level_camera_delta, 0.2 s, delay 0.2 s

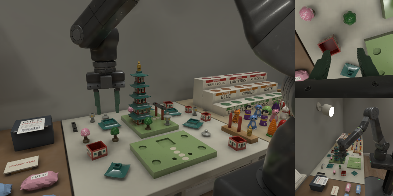R -128 194 577, 0 100 0, 97 0 24, 46. Base. Camera 333, 0 26 96, 100 2 0

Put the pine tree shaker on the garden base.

R505546550500505500500 B500500500
